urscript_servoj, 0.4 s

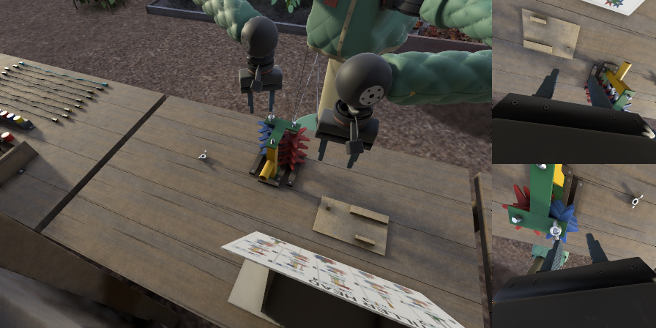R joints 103 16 -99 95 -78 83 -153, 743 127 196, 0 1 -100, 77 -64 0, 46. L joints 101 60 -94 100 96 -94 63, 783 404 222, 0 0 -100, 38 -92 0, 56. Torso joints 592. Camera 1178 543 698, -40 -47 -79, -71 70 -6
servoj([1.8008, 0.2773, -1.7235, 1.6583, -1.3676, 1.4533, -2.6694]) # right
rq_move(149) # right
servoj([1.7579, 1.0496, -1.6341, 1.7506, 1.6702, -1.6470, 1.0944]) # left
rq_move(126) # left
set_torso([0.592])

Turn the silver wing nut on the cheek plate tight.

servoj([1.7971, 0.1938, -1.7247, 1.5563, -1.3536, 1.4639, -2.7500]) # right
rq_move(147) # right
servoj([1.7585, 1.0480, -1.6341, 1.7487, 1.6707, -1.6482, 1.0942]) # left
set_torso([0.591])
